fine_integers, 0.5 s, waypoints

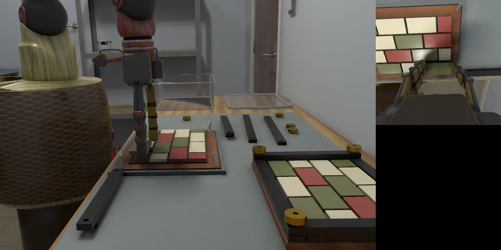R 242 -430 67, 1 -1 -100, -31 -95 0, 75. Camera 139 -1132 268, 26 93 -24, 96 -28 -3
24235,-43004,6685,30998,-4845,135,7476

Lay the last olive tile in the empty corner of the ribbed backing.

24174,-43050,6103,30981,-4815,78,6187
